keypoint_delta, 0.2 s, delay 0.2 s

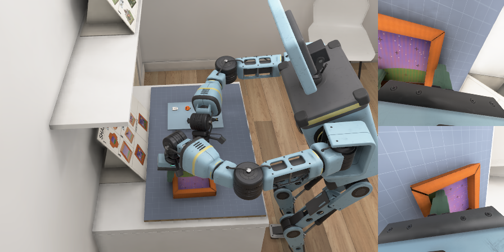R 25 1252 1025, 3 88 -48, 6 -48 -88, 0. L -107 1236 976, -15 99 -1, -99 -15 -6, 0. Base. Camera 1279, -2 70 72, 100 2 0

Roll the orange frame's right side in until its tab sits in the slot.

R501460514499503509499504508 L515461489507501495507500502
